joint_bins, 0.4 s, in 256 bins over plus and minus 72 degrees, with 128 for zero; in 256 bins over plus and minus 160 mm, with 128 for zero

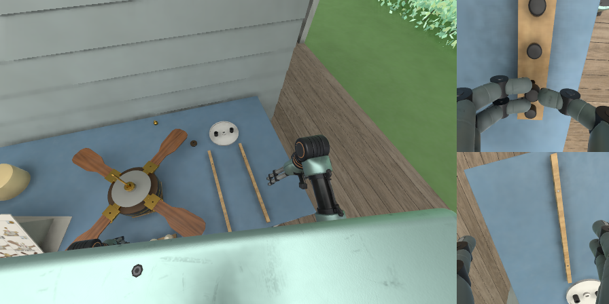R joints -9 10 119 10 -109 -85, 358 -270 247, 0 0 -100, 0 100 0, 126, tips 0 -75 146, 12 74 147, -12 74 147. L joints -35 34 88 35 -52 8, 175 438 40, 0 0 -100, -98 -17 0, 6, tips 0 14 129, 12 -9 131, -12 -9 131. Torso joints 932. Base. Camera 118 -6 917, 50 -5 -87, -10 -99 0

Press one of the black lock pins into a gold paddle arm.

128 128 128 128 128 128 255 128 128 128 128 128 128 128 128 128 123 139 153 128 104 138 0 128 128 128 128 128 128 128 128 128 128 128 128 128
